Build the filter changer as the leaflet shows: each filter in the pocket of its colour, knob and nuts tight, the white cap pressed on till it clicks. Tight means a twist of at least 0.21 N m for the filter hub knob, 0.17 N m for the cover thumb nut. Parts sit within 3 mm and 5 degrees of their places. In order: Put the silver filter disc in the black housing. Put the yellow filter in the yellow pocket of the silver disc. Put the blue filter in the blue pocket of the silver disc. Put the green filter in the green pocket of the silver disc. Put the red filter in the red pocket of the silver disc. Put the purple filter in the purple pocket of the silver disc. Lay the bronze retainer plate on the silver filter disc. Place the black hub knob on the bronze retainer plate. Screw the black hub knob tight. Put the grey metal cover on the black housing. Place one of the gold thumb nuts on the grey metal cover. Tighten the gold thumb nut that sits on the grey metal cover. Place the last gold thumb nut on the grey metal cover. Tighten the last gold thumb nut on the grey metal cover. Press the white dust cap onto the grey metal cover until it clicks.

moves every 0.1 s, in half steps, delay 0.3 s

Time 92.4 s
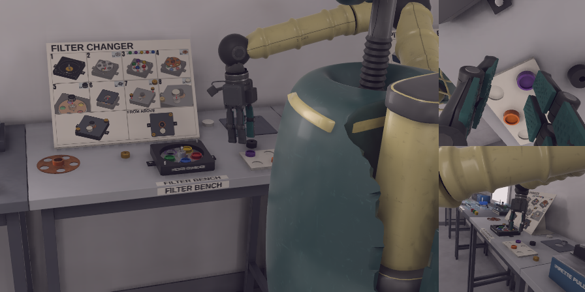C525 R526663625517598488554500584042e632580649

hold
hold
hold
R499514499
R497530497
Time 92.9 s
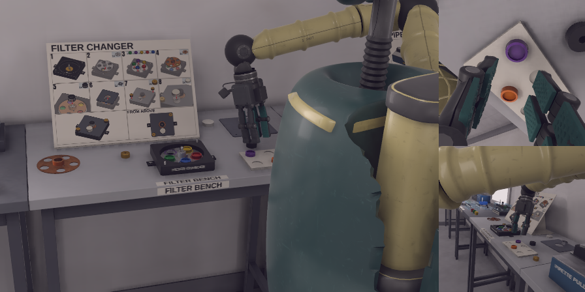C525 R531664626522596483560500580042e635582649

R497538497
R499536499
R501528499
R501520499
R499510499
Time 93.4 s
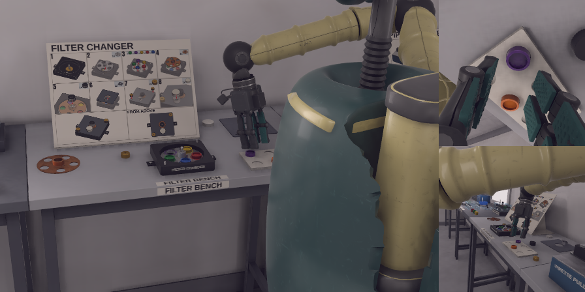C525 R531671626523596483559500580042e633584650

hold
hold
R500500500500500500480
hold
hold
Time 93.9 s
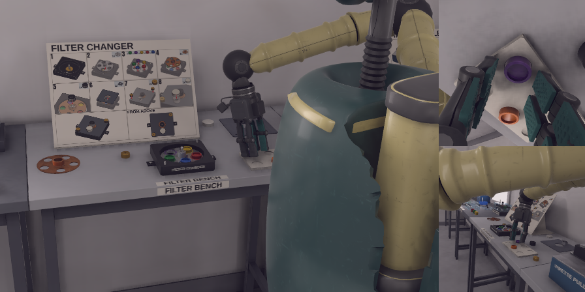C525 R531674626522596483560500580042e633585650

hold
hold
hold
R500482500
R497464500
R486448498
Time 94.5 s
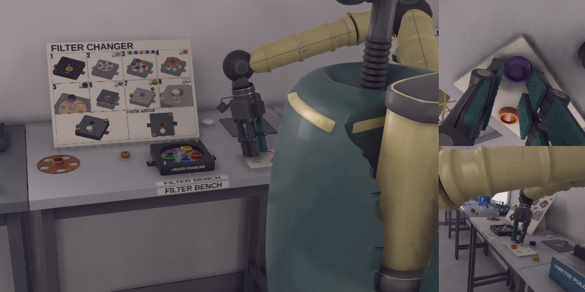C525 R531674626522596483560500580027e633585650

R470444497e477478495
R439458496e445482501
R412478493e412486504
R396492492e394492504
R395498491e394498501
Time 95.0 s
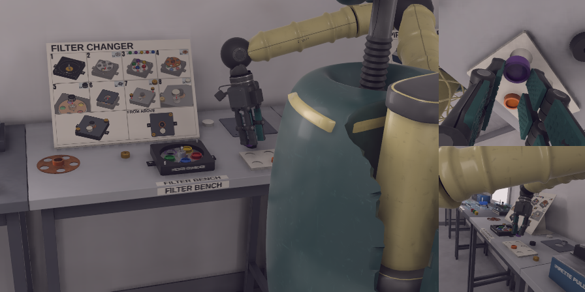C525 R526663626522596483560500580027e628580649

R395500491e395500497
R393502493e396502492
R393502493e397506488
R399504492e404510486
R416518491
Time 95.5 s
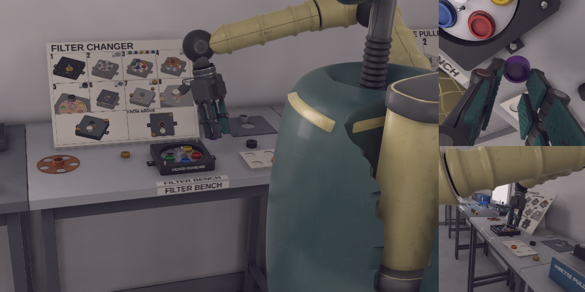C525 R498661623523596482560500580027e599579649

R437532495
R466538499
R489536501
R500522500
hold
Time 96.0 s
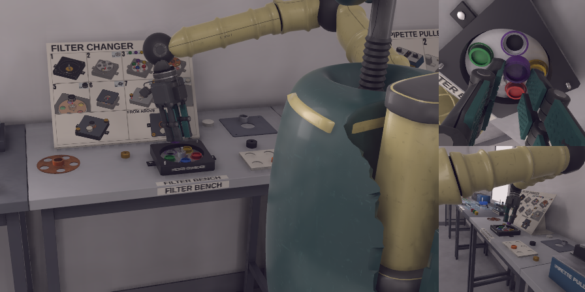C525 R476667622523596483559500580027e579583646

hold
hold
R500500500
R499502499
R499504499
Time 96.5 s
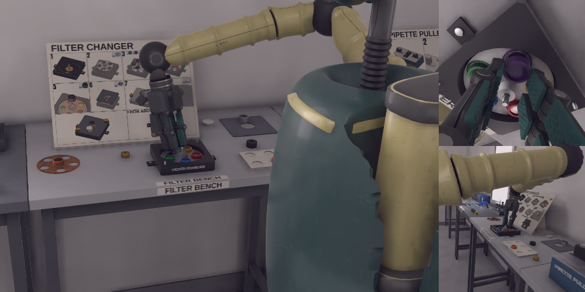C525 R475670622522596483559501580027e578585647

R500506497
R500506497
R500506497
R500506500
R500506500
R500506500
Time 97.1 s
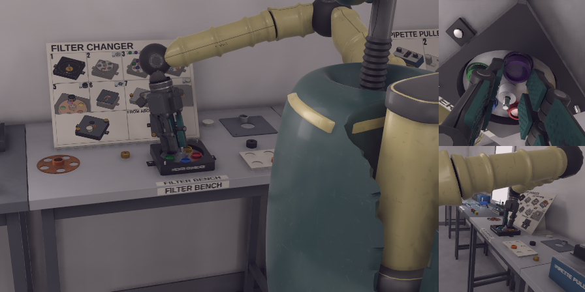C525 R475671621522596483559501580027e578585647

R500506500
R499504499
R499502499
hold
hold
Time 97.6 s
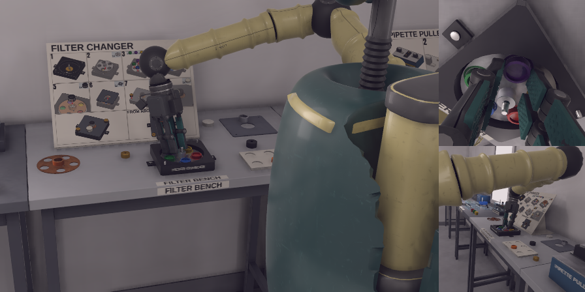C525 R475672621522596483560500580027e578586647

R500500500500500500515
R500500500500500500505
R500498500
R501494499
R499480499
R494464497500500500514
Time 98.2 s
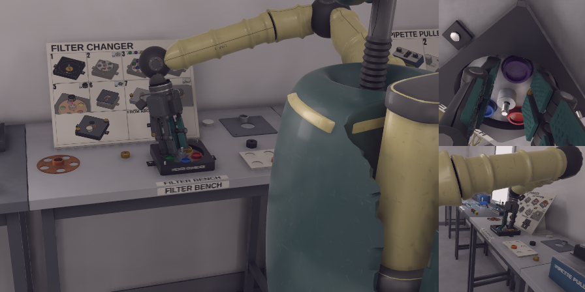C525 R475673621523596483560500580034e578586647

R473454494503492503500
R448456488503480506500
R420472481505472507500
R401490478508468510500
R393500476506466511500
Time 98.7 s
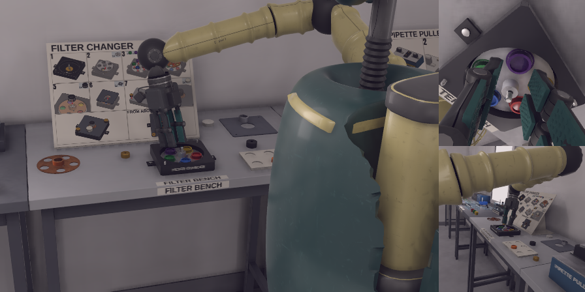C525 R470663620521597486554501584032e574582644

R393500476505466513500
R393502476504466514500e420524466
R390502476504466514500
R390502476504466514500
R391502474502466515500
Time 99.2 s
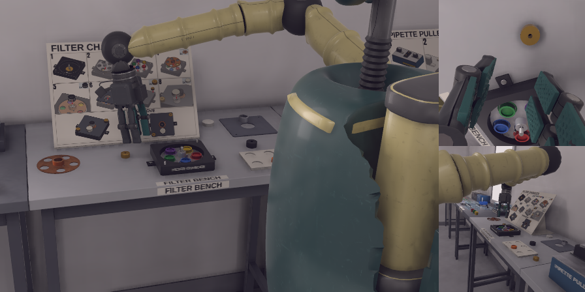C525 R445662614516599495529500596046e551585635

R393502476502466515500
R397502477501468514500
R407504478502472513500
R423508481502480510500
R448516488500488506500
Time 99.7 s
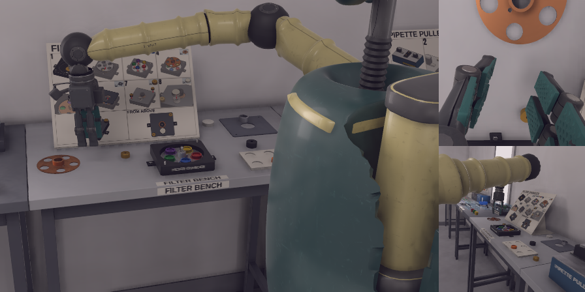C525 R412662607504600500494501600046e529592622

R470522494
R487516499500500503500
hold
hold
hold
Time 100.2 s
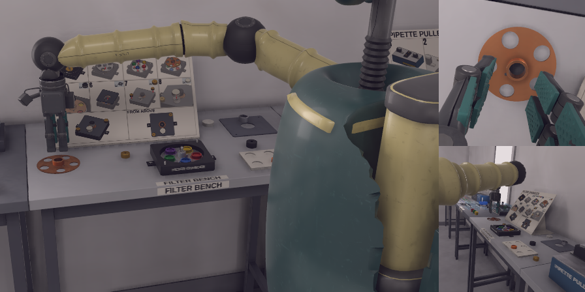C525 R400666604500600500484500599046e520597614

R500502500
hold
hold
R500500500
hold
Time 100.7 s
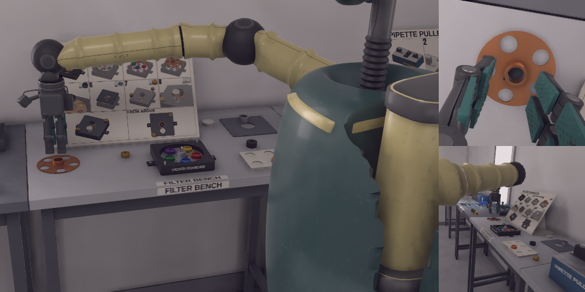C525 R400666604499600500484500599046e520597614

hold
R500514503
R499530507
R499540507
R502540504
R501530501
R500520500
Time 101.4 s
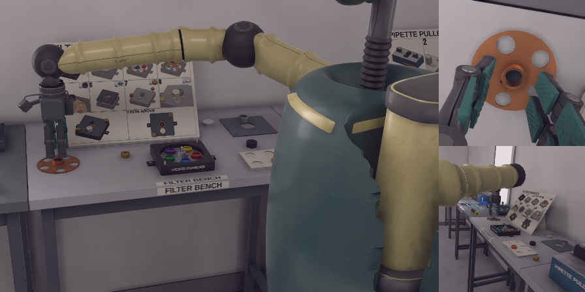C525 R400672605499600500484500599046e520600615

R500510500
R501504499
hold
R500500500500500500472
hold
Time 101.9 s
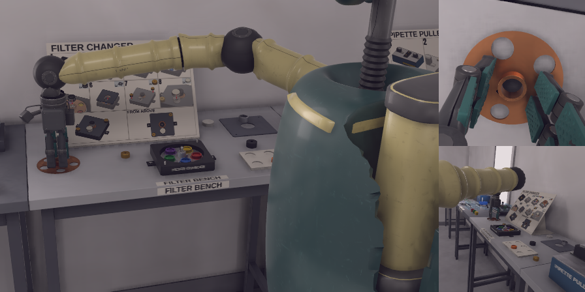C525 R400677605499600500484500599046e519603615

hold
hold
hold
hold
hold
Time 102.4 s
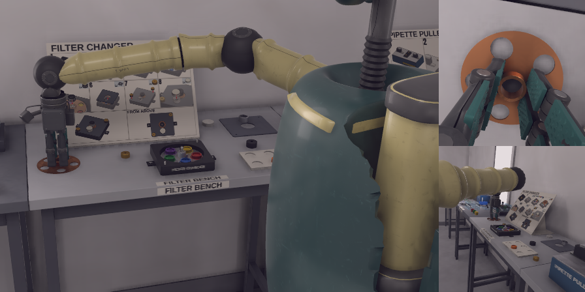C525 R400677606499600500484500599027e519603615

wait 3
R500498500
hold
hold
R501480499
R503462500
R510446501
R521438503
R553450507500502500500
R584468511500504500500
R601486516499504499500
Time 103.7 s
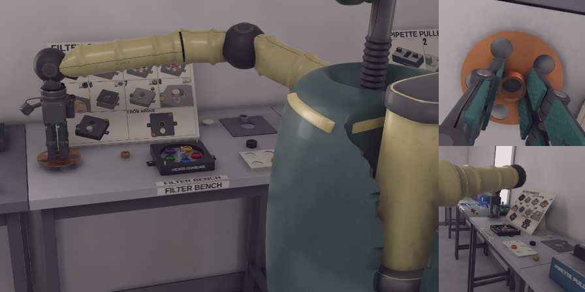C525 R401668606499600500484500599027e522597616

R604496516499504499500
R604502513
R607502513499504499500
R606500515
R606502515497504497500
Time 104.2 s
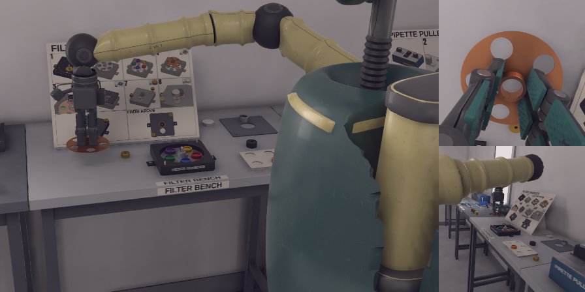C525 R425663609498600501487499599027e546588633

R606502515498504496500
R606502515500504497500
R604502513499504499500
R601502513
R590500514499502499500e583500521
